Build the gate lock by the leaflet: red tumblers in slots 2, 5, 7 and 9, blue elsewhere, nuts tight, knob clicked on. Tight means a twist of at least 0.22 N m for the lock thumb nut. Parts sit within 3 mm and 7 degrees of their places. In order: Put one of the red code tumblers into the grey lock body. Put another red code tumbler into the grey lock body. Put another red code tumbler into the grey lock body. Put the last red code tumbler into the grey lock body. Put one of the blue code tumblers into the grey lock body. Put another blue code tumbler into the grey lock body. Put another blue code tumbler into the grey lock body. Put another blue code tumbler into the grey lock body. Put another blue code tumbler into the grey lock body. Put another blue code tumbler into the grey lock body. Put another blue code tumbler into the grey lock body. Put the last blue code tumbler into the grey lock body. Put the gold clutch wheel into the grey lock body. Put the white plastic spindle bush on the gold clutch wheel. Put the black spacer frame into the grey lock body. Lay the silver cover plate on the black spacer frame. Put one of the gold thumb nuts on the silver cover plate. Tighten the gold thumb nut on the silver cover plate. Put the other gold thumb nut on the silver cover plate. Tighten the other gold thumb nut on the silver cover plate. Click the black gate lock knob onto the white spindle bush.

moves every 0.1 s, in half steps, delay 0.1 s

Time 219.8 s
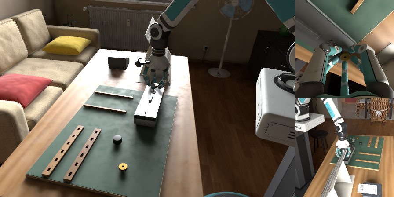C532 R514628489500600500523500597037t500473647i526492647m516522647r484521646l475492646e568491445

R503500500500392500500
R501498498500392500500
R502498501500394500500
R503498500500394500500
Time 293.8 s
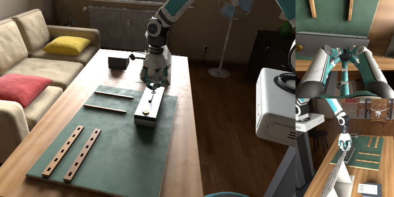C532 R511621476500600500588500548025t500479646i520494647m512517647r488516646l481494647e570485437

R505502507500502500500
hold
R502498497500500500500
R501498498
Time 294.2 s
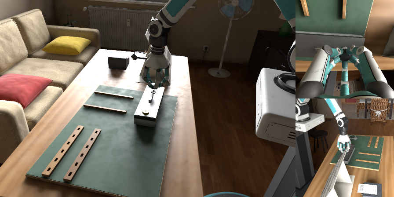C532 R512622477500600500588500547025t500479646i520494647m512517647r488516646l481494647e570485437

hold
Rm489483489r510485490l520505489
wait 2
R501506498
R501516498
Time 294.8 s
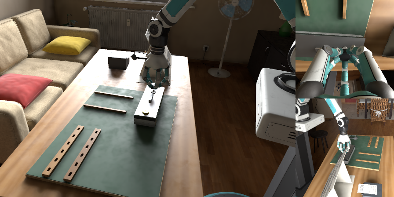C532 R512622477500600500588500547025t500479646i520494647m512517647r488516646l481494647e570486437

R501518498
R502512501
R503506500
R503502500
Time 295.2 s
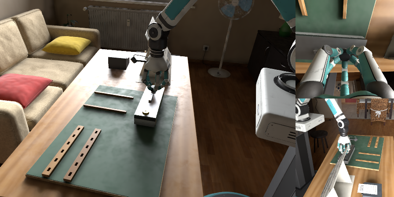C532 R512626477500600500588500547025t500479646i520494647m512517647r488516646l481494647e568487438

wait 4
R501500498
hold
hold
hold
R504502498
R503506500
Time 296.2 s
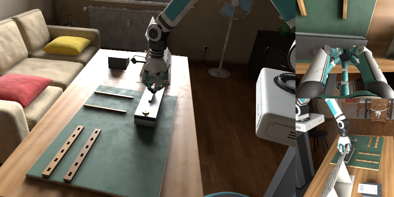C532 R511626477500600500588500547025t500479646i520494647m512517647r488516646l481494647e568488438

R503510500
R503510500
R504510498
hold
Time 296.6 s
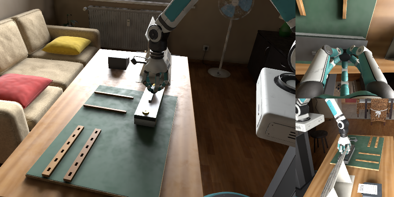C532 R511627477500600500588500547024t500479646i520494647m512516647r488516646l481494647e568488439

hold
R504502498
R504496498
R504496498
hold
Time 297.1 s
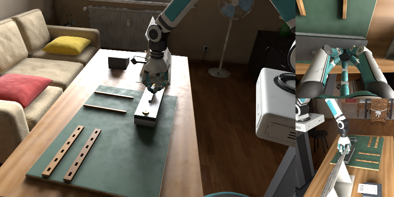C532 R512627477500600500588500547025t500479646i520494647m512516647r488516646l481494647e568488438

hold
R502498497t500507497i490503495m495491495r505493496l510502495
R502500497t500501500i499500500m499500500r500499500l501500500
Rt500499500i501500500m500501500r499500500l499500500
Rr499500500
Rt500499499i500500499m500500499r499500499l499500499
R503500500i500500499m500500499r499501499
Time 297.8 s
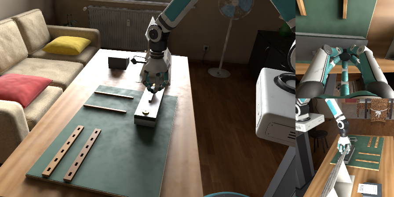C532 R512627477500600500588500547029t500477646i522493647m514519647r487518647l479493647e568488438

Rt500495500i504498500m503504500r497504500l495498500
Rt500494500i506497499m504506499r496505500l493498500
hold
Rt500498500i503499500m501502500r499502500l497499500
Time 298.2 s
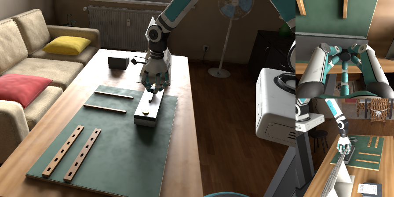C532 R512627477500600500588500547040t500472646i527491646m517523646r484522646l474492647e568488438

Ri500500501
hold
R502488501t500498500i501500500m501501500r499502500l498499500
R503470500m501501500
R505448497t500497501i503499500m502503500r498503501l496499500
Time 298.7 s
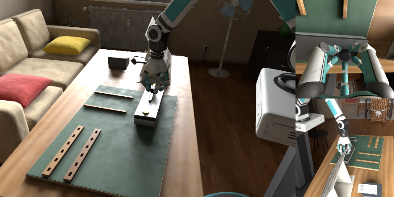C532 R512625477500600500588500547042t500470646i528491647m517524647r483523646l472491647e569486438

R509426495t500494501i506498500m504505500r496505501l494498500
R519412489t500497500i503499500m502503500r498503500l497499500
R529408482t500495500i505498500m503504500r497505500l495499500
R536410477t500499500i501500500m501501500r499502500l499500500
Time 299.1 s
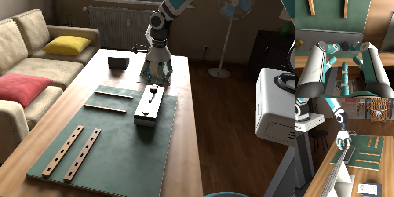C532 R514609475500600500588500547052t500466647i532489647m520528647r480527647l468489647e579477431

R536412477t500496500i504499500m502503500r497504500l496499500
R531424481t500498500i502499500m501502500r498502500l498499500
R522444485t500495500i505498500m503504500r497504500l495498500
R515466491t500493500i507498500m505506500r496506500l493497500
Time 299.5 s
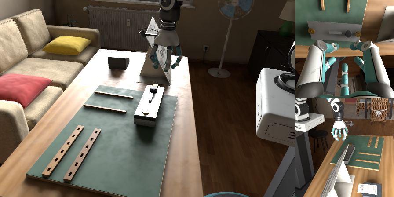C532 R521592470499600501588500547059t500462647i536488647m522530647r478531647l464489647e590470423

Rt500490500i510497500m506508500r494508500l490497500
R503496500t500489500i511497500m507509500r493509500l489497500
Rt500489500i511496500m507510500r493509500l489497500
Rt500489500i511496500m507510500r493509500l489496500
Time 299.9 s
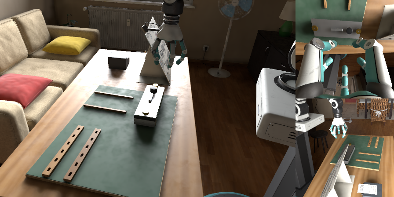C532 R522589470500600500588500547082t500450647i546485647m529539647r471540647l454485647e592469422

Rt500490500i510497500m506509500r494509500l490496500
hold
hold
hold
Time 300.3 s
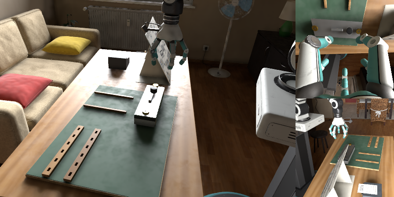C532 R522589470500600500588500547104t500439647i557482647m535549647r465549647l443481647e592469422

hold
hold
hold
hold
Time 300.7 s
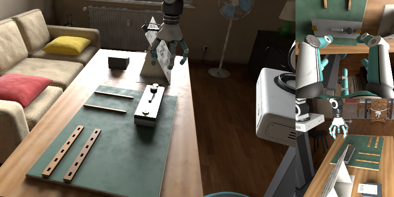C532 R522589470500600500588500547106t500439647i557481647m536549647r464549647l442481647e592469422

hold
hold
hold
hold
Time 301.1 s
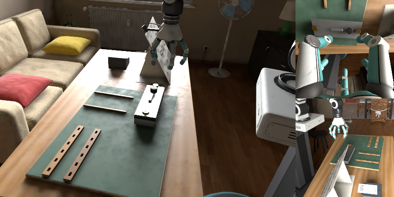C532 R522589470500600500588500547106t500439647i557481647m536549647r464549647l442481647e592469422

done
